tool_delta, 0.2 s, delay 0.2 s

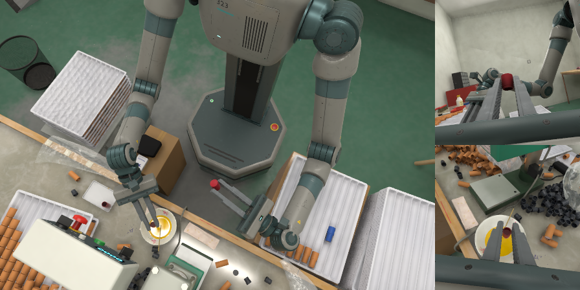R -206 1036 98, 27 67 -69, -93 0 -37, 18. L 9 890 190, -78 -30 55, 55 7 83, 24. Base. Camera 1136, 1 94 34, 100 -1 0

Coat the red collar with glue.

R486500514500500500482 L500500500500500500494 B500500500
